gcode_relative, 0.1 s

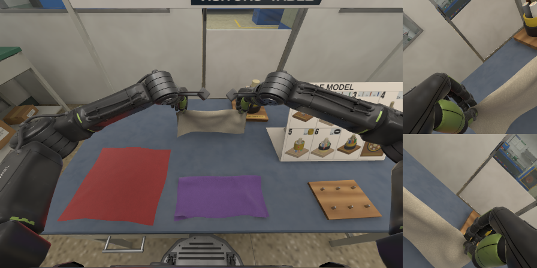R 552 -154 950, 15 0 -99, 98 12 15, 0, tips 16 48 121, 21 59 125, 5 58 124, -13 55 122, -27 57 109. L 555 71 952, 16 0 -99, -98 9 -16, 0, tips 17 -46 122, 20 -60 126, 4 -57 124, -13 -54 122, -27 -55 109. Base. Head 0 48. Camera 102 -1 1320, 67 0 -74, 0 -100 0

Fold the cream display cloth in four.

T1 G91 G1 X6.3 Y-0.1 Z-2.3
T2 G91 G1 X6.0 Y0.5 Z-2.3
